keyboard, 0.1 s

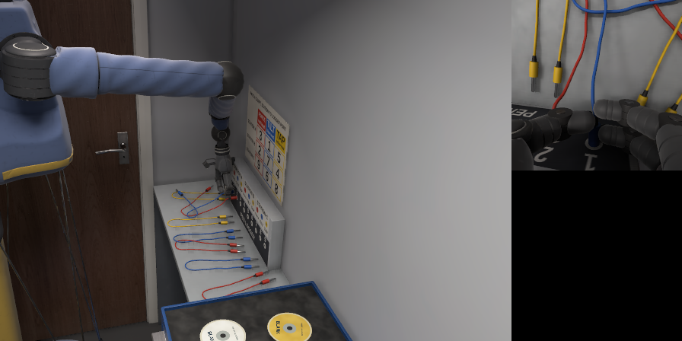R -65 1073 1897, 11 99 -12, -30 15 94, 0, tips 0 -13 158, 15 6 159, -15 13 160. Base. Camera 1144, 3 45 89, 100 -6 0

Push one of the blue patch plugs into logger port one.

> a1 x1
